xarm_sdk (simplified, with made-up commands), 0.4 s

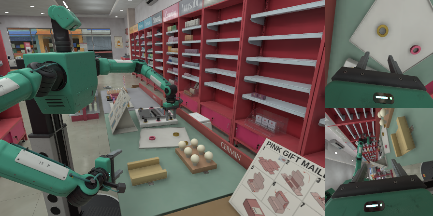R 413 -350 183, 22 96 -16, 0 -16 -99, 74. L 589 326 114, 0 -1 -100, -76 -65 1, 56. Base. Camera 646 -1005 618, -8 95 -30, 100 8 -2
right.set_servo_cartesian([412.5, -350.3, 182.7, -99.2, -2.3, -12.3])
right.set_gripper_position(573)
left.set_servo_cartesian([588.8, 326.5, 114.4, 179.6, -0.1, -49.8])
left.set_gripper_position(436)
base.move(0.0, 0.0, 0.0)

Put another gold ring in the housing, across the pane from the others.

right.set_servo_cartesian([412.5, -350.6, 182.5, -99.1, -2.3, -12.3])
left.set_servo_cartesian([624.5, 276.3, 70.2, 179.8, -0.3, -42.6])
base.move(-0.1, 0.1, 0.0)
